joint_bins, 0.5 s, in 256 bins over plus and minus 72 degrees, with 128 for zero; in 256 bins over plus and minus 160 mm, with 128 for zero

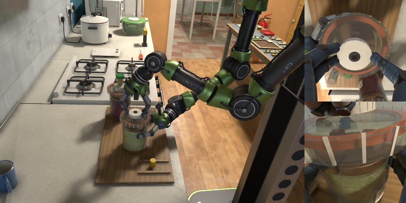R joints -17 -5 75 106 -37 -18, 586 -15 107, 97 20 -16, 21 -98 0, 99, tips 0 -59 145, 12 57 146, -12 58 146. L joints -27 19 92 -13 -73 -162, 591 -14 191, 0 0 -100, 99 -15 0, 47, tips 0 33 145, 12 -32 146, -12 -32 146. Torso joints 798. Base. Camera 669 843 774, -14 -84 -53, -99 13 6

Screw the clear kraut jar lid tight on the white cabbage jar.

128 128 128 128 128 128 172 128 128 128 128 128 128 128 128 128 126 130 126 117 123 145 107 128 144 132 128 115 130 128 115 130 128 128 128 128
